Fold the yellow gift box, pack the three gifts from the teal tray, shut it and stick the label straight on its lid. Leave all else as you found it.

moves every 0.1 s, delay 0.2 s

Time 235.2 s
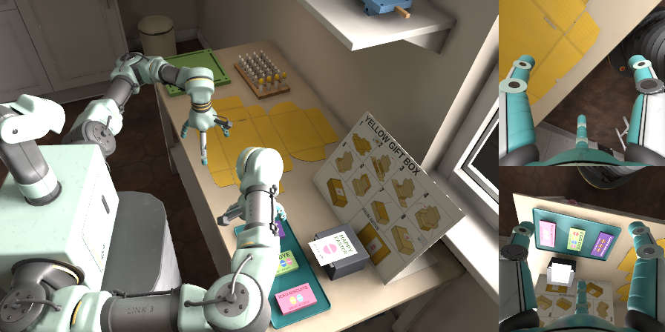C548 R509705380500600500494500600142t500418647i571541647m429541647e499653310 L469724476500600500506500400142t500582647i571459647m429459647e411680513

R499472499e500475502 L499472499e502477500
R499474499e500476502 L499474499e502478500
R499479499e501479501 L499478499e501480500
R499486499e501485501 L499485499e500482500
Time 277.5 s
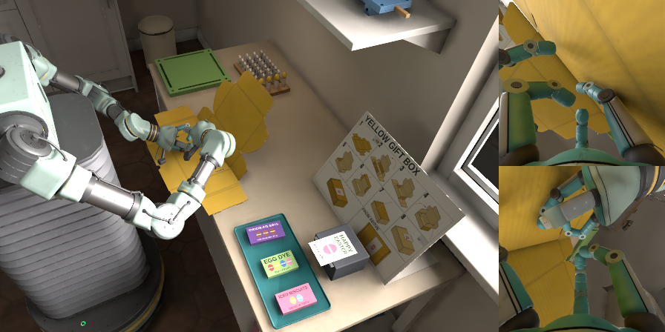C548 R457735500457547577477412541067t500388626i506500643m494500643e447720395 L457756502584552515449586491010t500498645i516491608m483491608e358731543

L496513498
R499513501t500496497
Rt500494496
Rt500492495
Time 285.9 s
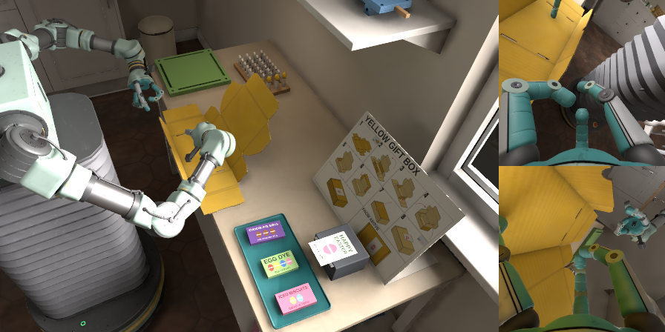C548 R458736500459551576473414544063t500394631i506500643m494500643e448719396 L412738534537543418484416448009t500500647i516491608m483491608e322692578

Rt500493493 L515510508483472517500e484523488
Rt500494494 L508505504490483510500e490515492
L504501501
Rt500497496
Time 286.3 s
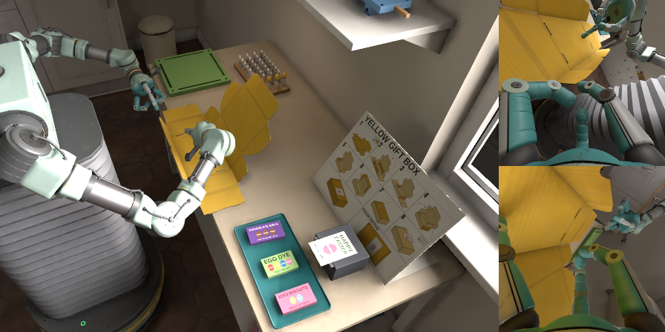C548 R458736500459551576473414543064t500393631i506500643m494500643e448719396 L418742539558534426520406472009t500500647i516491608m483491608e317699574

hold
Rt500497496
Rt500497497 Lt500482486i492504503m508504503
Rt500494496 Lt500481485i493504503m507503503
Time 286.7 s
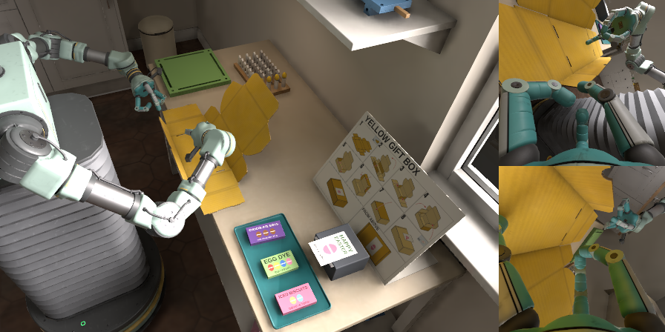C548 R459737500459551575473414544062t500395631i506500643m494500643e448719396 L419742539560534428522406474009t500500647i516491608m483491608e317700574

Rt500492495 Lt500483486i503498507m498498507
Lt500491489i508496509m493496509
Rt500491495 Lt500494490i509495509m492495509
Rt500491494 Lt500495491i506497508m494497507
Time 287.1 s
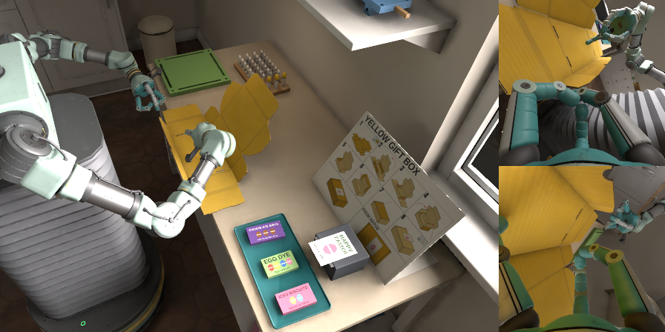C548 R459737500459551576473414544062t500395630i506500643m494500643e448719396 L419742539560534428522406474017t500481632i513492613m487492613e317699574

Rt500491493 Lt500496491i504498507m496498507
L500499499t500497491i504498506m496498506
Rt500493494 Lt500497490i504498506m496498506
Rt500494495 Lt500498490i504498506m496498506
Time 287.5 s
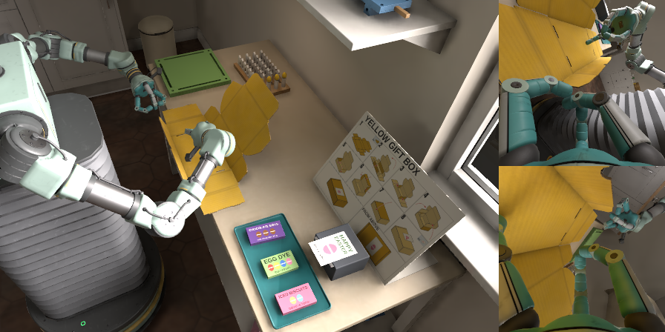C548 R458736500459551576473414543063t500393631i506500643m494500643e448719396 L418742539560534428522406474033t500475620i521488624m479488623e317699574

Rt500496496 Lt500498490i504498506m496498506
Rt500497496 Lt500499490i504497506m496498506
Rt500497496 Li505497505m496497505
Rt500496496 Li505497505m496497505
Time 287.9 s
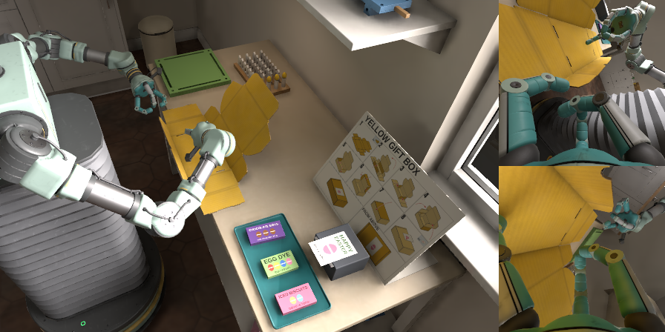C548 R458737500459551575473414544063t500394631i506500643m494500643e448719396 L418742539560534428522406474042t500472607i526485631m474485631e317699574

Rt500493495i510509502m490509502 Li505497505m495497505
Rt500492496i509508502m491508502 Li505497505m495497505
Ri515511506m485511506 Li505497504m495497504
Rt500491495i518511506m482511506 Li505497504m495497504
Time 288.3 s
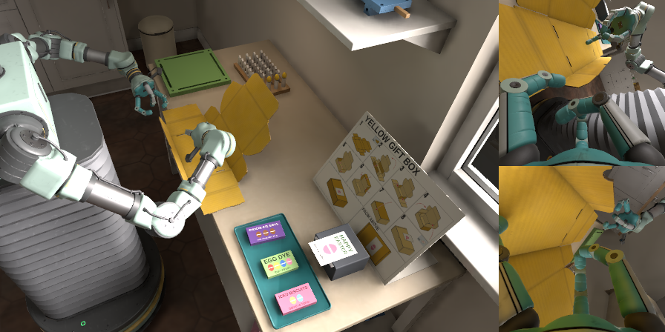C548 R459737500459551575473414544066t500395630i509504644m491504644e448719396 L418742539560534428522406474051t500472602i532482638m469482637e317699574

Rt500490492i517510504m483510504 Li506497504m494497504
Ri515509502m485509502 Li506497504m494497504
Rt500493493i514508500m486508500 Li506497503m494497503
Rt500496495i514509499m486509499 Li506496503m494497503
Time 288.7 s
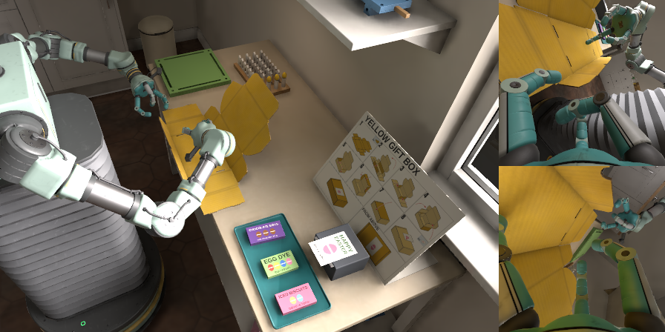C548 R458736500459551576473414543098t500393631i528516650m472516650e448719396 L418742539560534428522406474061t500472602i539478643m462478642e317699574

Rt500498496i514508498m486508498 Li506497502m494496503
Rt500498497i514508498m486508498 Lm495497502
Rt500496497i514508498m486508498 Li502499501
Rt500492496
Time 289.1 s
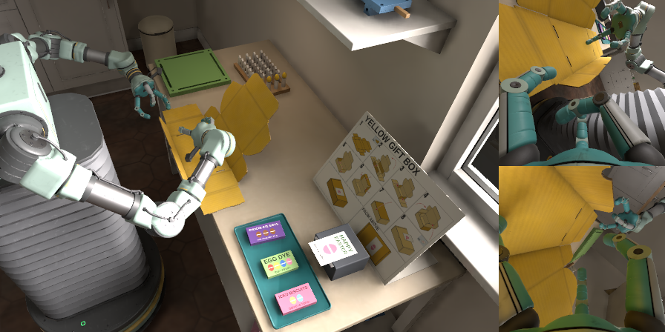C548 R459737500459551575473414544121t500395630i543525649m457525649e448719396 L418742539560534428522406474073t500472602i546474646m455474646e317699574

Rt500492496
Ri502501499m498501499
R495510500503502505500t500491493 L506500500499504499500
R497511501503505505500t500491493 L519501500497514498500e538524490
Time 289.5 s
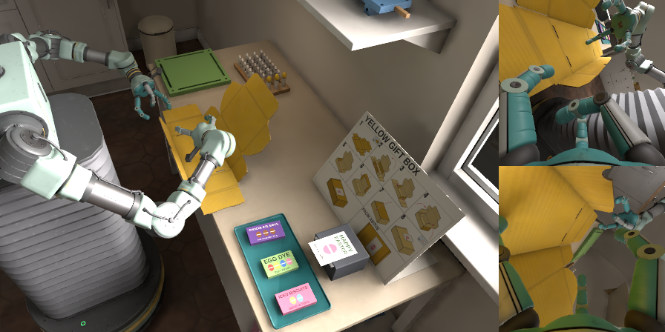C548 R458737500459551576473414543139t500394631i555532647m445532647e448719396 L418742539560534428522406474075t500472602i547473647m453473647e317699574

R498511501503507504500 L527501496496520498500e558532484
R499511501502509504500t500491494 L525501488496520498500e558530482
R499511501502508504500 L518500481496516498500e544523482
L513500478497510498500e530518485
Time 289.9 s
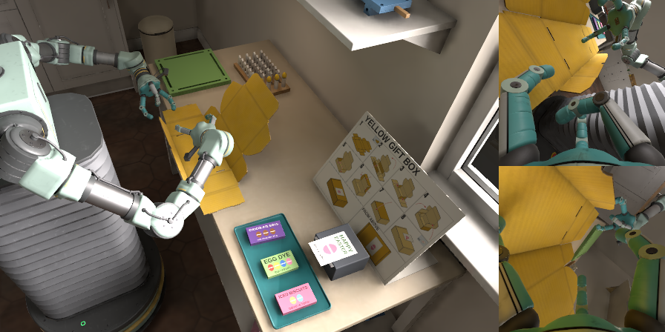C548 R459736501463552577475414545140t500393630i555532647m445532647e447720395 L425742538548530417515404475075t500472602i547473647m453473647e333708570

R496511499t500494494 L515499483498506499500e525511488
Rt500493493 L521499492e527506490
Rt500494493 L528498500e533505488
Rt500496495 L533498505e538504486
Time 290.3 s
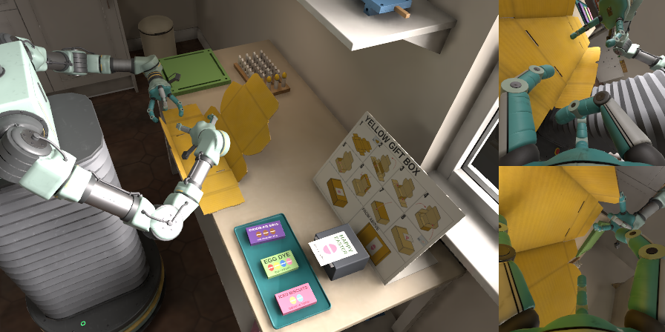C548 R460736501468552579478415548140t500393632i555532647m445532647e447720394 L430742532537525411510403477075t500472602i547473647m453473647e343713566

Rt500497496 L533497504m501500500e539504484
Rt500499497 L530498499m504500500e535503484
Rt500497497 L525498491m506501500
Rt500495496 L521498483m508501500
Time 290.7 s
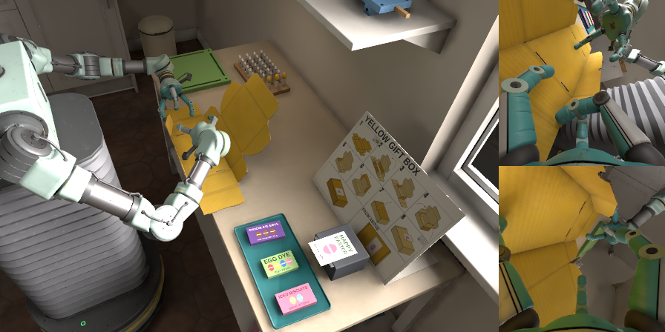C548 R460737501468553579478415548139t500395631i555532647m445532647e447721394 L442742534537525410510403477076t500472602i547473647m451473646e357715561

Rt500492496 L516498478m509502500
L509498475m508502500
Rt500492495 L504499473
Rt500491494 L501499471m500502501
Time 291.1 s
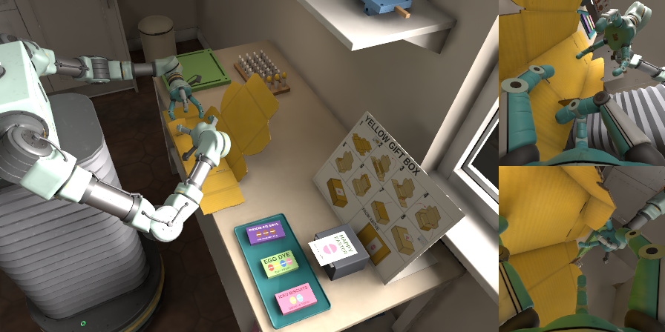C548 R460737501468552579478415548139t500394630i555532647m445532647e447721394 L450742528537525411510403477073t500472602i547473647m456473646e362716558

Rt500490493 L499500472m493501501
L499499476m486499501
Rt500492493 L498500483m482497499
Rt500495494 L499499491m484495498
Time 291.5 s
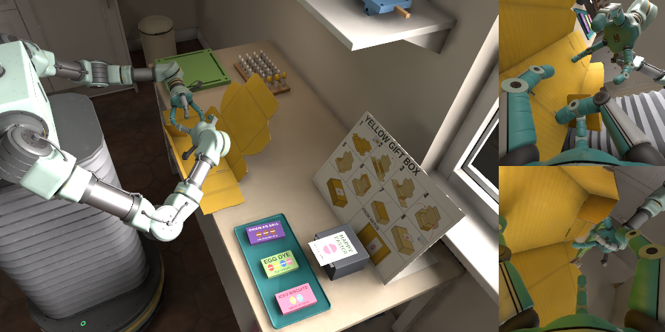C548 R460736501468552579478415547140t500393632i555532647m445532647e447720394 L450742518537526411510403476072t500472602i547473647m456475647e360720556

Rt500495494 L500499501m491495497
Rt500497495 L500499512m501496498
Rt500499497 L500499523m509497498
Rt500498497 L498499530
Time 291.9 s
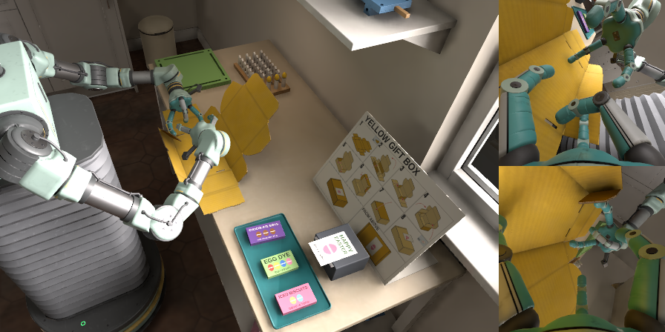C548 R460737501468552579478415548139t500394631i555532647m445532647e447721394 L450742516537526411510403477082t500472602i547473647m441471646e360720555

Rt500495496 L497499533m506498499
Rt500492496 L494499531
L493499532t500500499
L492500536e508491503
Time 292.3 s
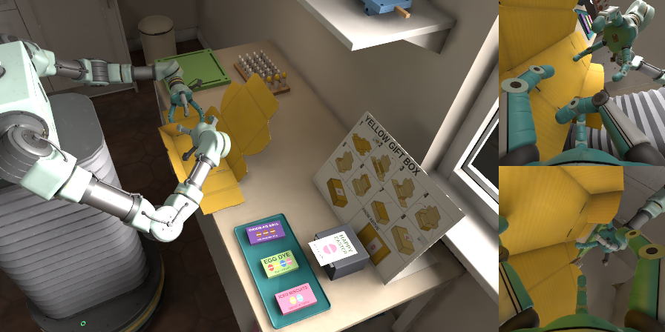C548 R460737501468552579478415548138t500396630i555532647m445532647e446721394 L449742527537525411510403477078t500472602i547473647m451468644e361716558

Rt500491494 L493500538502495501500t500500501e501496503
L496502532504486502500t500500501
Rt500491493 L504503524507480504500
Rt500491493 L519503517508481504500
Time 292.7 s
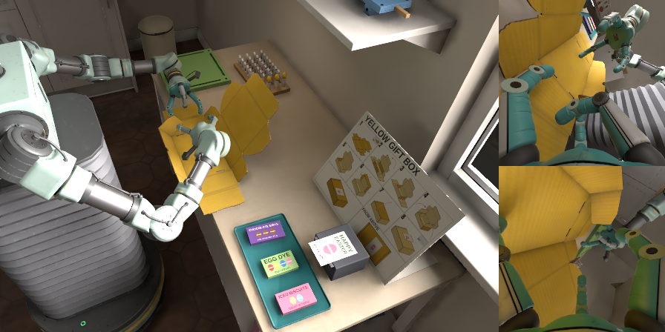C548 R460737501468552579478415547139t500394631i555532647m445532647e447720394 L447742540540527412511404476078t500472602i547473647m451468644e359715560

L532502511507485504500
Rt500493494 L540502507506489504500
Rt500495495 L537502501505492503500
Rt500497496 L527500490503497502500
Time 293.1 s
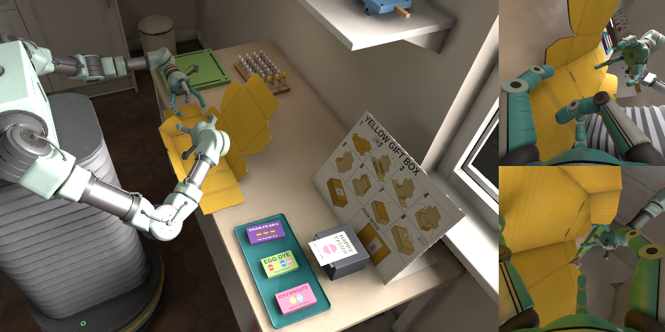C548 R460736501468552579478415547140t500392631i555532647m445532647e446720394 L454744547556536426522407472078t500472602i547473647m451468644e359714560

Rt500498496 L514499483501500500500
Rt500498496 L504498481499503499500
Rt500496496 L494498484497506498500
Rt500493496 L483497487496509497500
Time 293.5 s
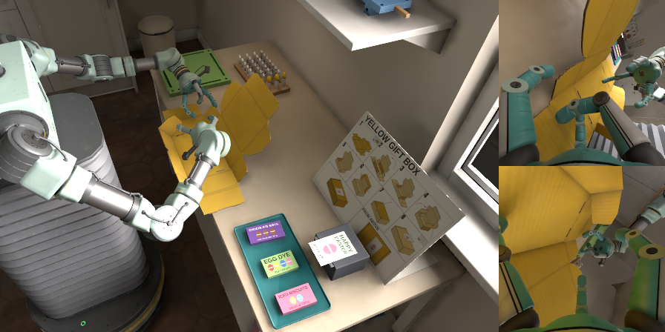C548 R460737501468553579478415548138t500395630i555532647m445532647e446721394 L464744544558540429525408470078t500472602i547473647m451468644e365714558

L473497489495510497500
Rt500493496 L466496489494511496500
Rt500492495 L465496488494512497500i498500499
Rt500492495 L469496489495511497500i496500499
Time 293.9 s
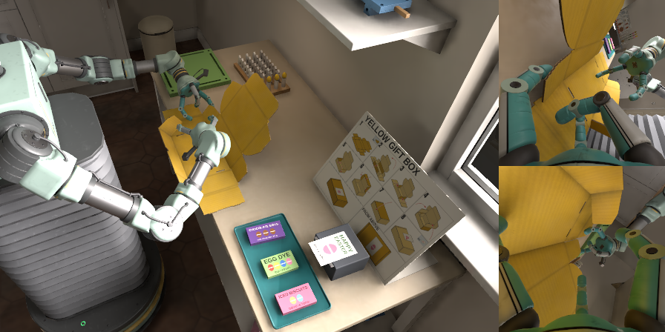C548 R460737501468552579478415547139t500394630i555532647m445532647e446721394 L457743539552534421519406472079t500472602i549473647m451468644e361716558

L476496486496510498500i494501499
Rt500491494 L484497479497509499500i492502500
Rt500491493 L494497474498508499500
L503498473i494502501
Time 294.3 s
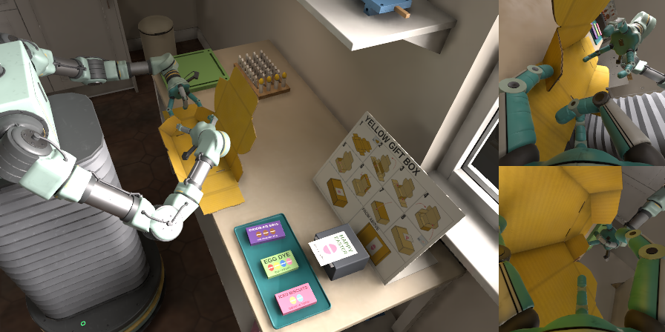C548 R460737501468552579478415547140t500393631i555532647m445532647e446720394 L446742534542527413512404475078t500472602i547472646m451468644e357717559

Rt500493494 L510498475i498502501
Rt500496495 L515498476i502502502
Rt500497496 L518499477i507500501m503499499
L518499478i511499501m504498498
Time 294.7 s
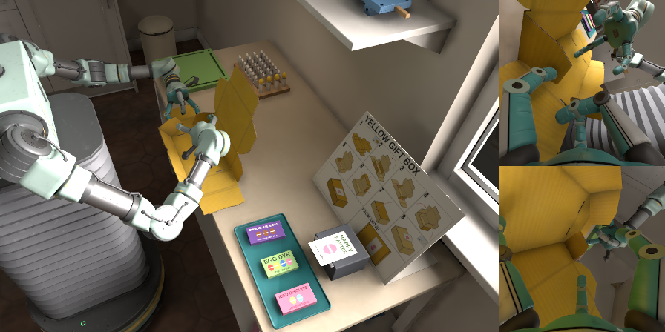C548 R460736501468552579478415547140t500393631i555532647m445532647e447720394 L448742525537526411510403476075t500472602i542474647m451468644e360719556

Rt500498497 L515499481i511497499m504498498
Rt500496496 L510499488i508496498m504498498
Rt500494496 L503499496i502496497m503498498
Rt500492496 L497499502i496496497m504498498
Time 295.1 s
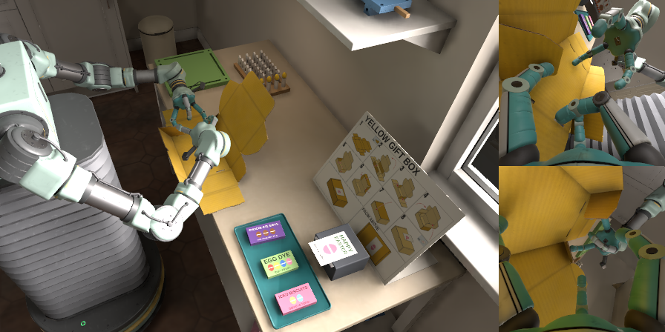C548 R460737501468553579478415548138t500395630i555532647m445532647e446721394 L454742517537526411510403476080t500472602i553473647m455466642e365720553

L491499509i490497498
Rt500491494 L485500519i486499499
Rt500490493 L482500526t500500499i485503501
Rt500490492 L484499526i488507503
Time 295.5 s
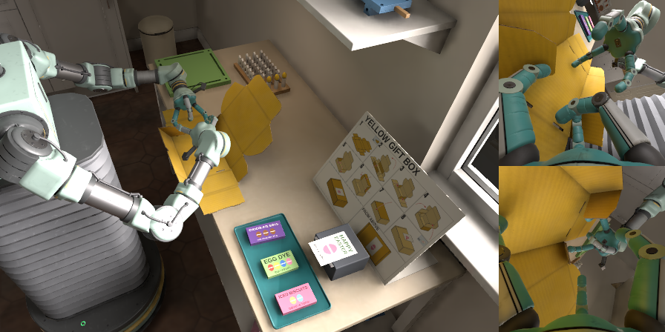C548 R460737501468552579478415547139t500394631i555532647m445532647e446720394 L453741519537526411510403476076t500472602i548469644m460464640e362719554

L487499526i502504502
Rt500493494 L488498528t500500501i508502501
Rt500496495 L486498535i510499500e499491509
Rt500497496 L482496541e499489511
